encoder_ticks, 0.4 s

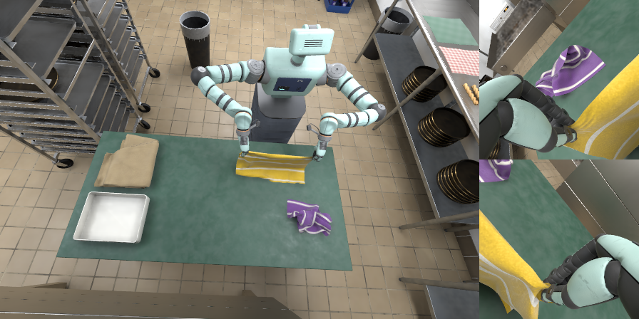R joints 97 91 -82 122 89 -70 80, 524 -278 173, 1 0 -100, 100 3 1, 0, tips 12 32 105, 18 43 106, 4 42 106. L joints 92 54 -64 113 90 -103 108, 543 88 172, 0 0 -100, -100 5 0, 0, tips 13 -32 105, 18 -43 106, 5 -42 105. Torso joints 185. Base. Camera 1022 -376 1147, -43 7 -90, 2 100 7
3155,3080,1119,3432,3059,1256,2957,0,12,32,105,18,43,106,4,42,106,3090,2661,1320,3330,3075,877,3273,0,13,-32,105,18,-43,106,5,-42,105,185,0,0,2048

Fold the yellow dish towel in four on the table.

3123,3109,1113,3500,3005,1269,3006,0,15,56,96,16,27,98,4,34,102,3070,2675,1301,3398,3056,868,3331,0,15,-53,96,16,-28,99,4,-36,102,185,0,0,2048
